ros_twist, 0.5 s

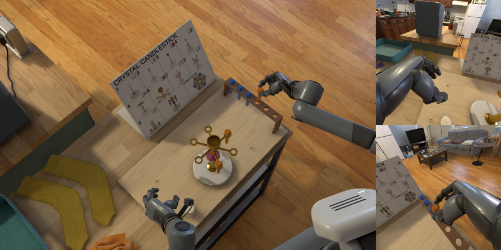R 654 -315 1005, 35 58 -73, 76 -63 -14, 8, tips 17 29 123, 25 64 125, 6 44 67, -13 41 60. L 467 188 1013, 47 -46 -76, -69 -72 1, 50, tips 17 -13 124, 27 -79 125, 6 -80 125, -13 -40 67. Camera 67 270 2229, 43 -20 -88, -48 -88 -4

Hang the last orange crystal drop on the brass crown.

right_twist: {linear: {x: -0.016, y: 0.088, z: 0.134}, angular: {x: 0.00, y: 0.01, z: 0.45}}
right_gripper: {position: 0.000}
right_thumb: {thumb_x: 0.000, thumb_y: 0.000, thumb_z: 0.000}
right_index: {index_x: 0.000, index_y: 0.000, index_z: 0.000}
right_middle: {middle_x: 0.000, middle_y: 0.000, middle_z: 0.000}
right_ring: {ring_x: 0.000, ring_y: 0.000, ring_z: 0.000}
left_twist: {linear: {x: 0.000, y: 0.000, z: 0.000}, angular: {x: 0.00, y: 0.00, z: 0.00}}
left_gripper: {position: 0.050}
left_thumb: {thumb_x: 0.000, thumb_y: 0.000, thumb_z: 0.000}
left_index: {index_x: 0.000, index_y: 0.000, index_z: 0.000}
left_middle: {middle_x: 0.000, middle_y: 0.000, middle_z: 0.000}
left_ring: {ring_x: 0.000, ring_y: 0.000, ring_z: 0.000}
